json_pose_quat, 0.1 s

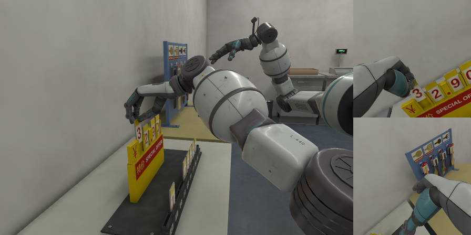R 519 -588 445, 72 37 -58, 43 -90 -5, 119, tips 21 -14 152, 30 130 154, 6 130 155. L 894 -137 263, 39 -13 -91, -87 27 -41, 0, tips 25 -67 146, 31 -82 157, 6 -84 155. Camera 820 615 482, -5 -96 -27, -100 6 -2
{"right": {"position": [0.519, -0.588, 0.445], "rotation": [0.122, -0.871, -0.183, -0.439], "gripper": 0.119, "thumb": [0.021, -0.014, 0.152], "index": [0.030, 0.130, 0.154], "middle": [0.006, 0.130, 0.155]}, "left": {"position": [0.894, -0.137, 0.263], "rotation": [0.121, -0.579, 0.788, -0.170], "gripper": 0.000, "thumb": [0.025, -0.067, 0.146], "index": [0.031, -0.082, 0.157], "middle": [0.006, -0.084, 0.155]}}

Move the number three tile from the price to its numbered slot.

{"right": {"position": [0.519, -0.589, 0.445]}, "left": {"position": [0.887, -0.135, 0.282], "rotation": [0.121, -0.578, 0.789, -0.171], "thumb": [0.030, -0.084, 0.136], "index": [0.030, -0.064, 0.152], "middle": [0.006, -0.079, 0.153]}}
